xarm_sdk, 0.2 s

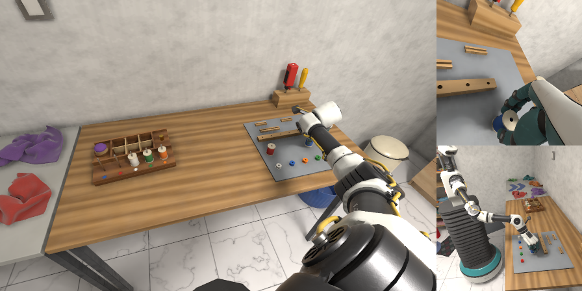R 361 -779 854, 0 0 -100, 40 -92 0, 24, tips 14 25 125, 24 62 126, 6 65 125, -10 40 62, -21 40 56. Base. Head -37 43. Camera 75 -57 1452, 56 -44 -70, -60 -80 2
arm.set_servo_cartesian([361.5, -778.7, 853.9, 180.0, 0.2, 23.4])
arm.set_gripper_position(208)
arm.move_thumb(14.1, 24.8, 124.6)
arm.move_index(23.8, 61.8, 126.1)
arm.move_middle(6.1, 64.7, 125.2)
arm.move_ring(-9.6, 39.7, 61.5)
arm.move_little(-20.8, 39.5, 55.6)
base.move(0.0, 0.0, 0.0)
head.move(-36.8, 42.6)

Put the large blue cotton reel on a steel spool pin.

arm.set_servo_cartesian([361.5, -778.2, 858.0, 180.0, 0.2, 23.4])
arm.set_gripper_position(80)
arm.move_thumb(15.4, 34.7, 122.4)
arm.move_index(22.9, 55.5, 124.5)
arm.move_middle(6.0, 60.7, 123.3)
arm.move_ring(-9.6, 39.7, 58.5)
arm.move_little(-20.7, 39.5, 54.1)
base.move(0.0, 0.1, 0.0)
head.move(-36.7, 42.6)
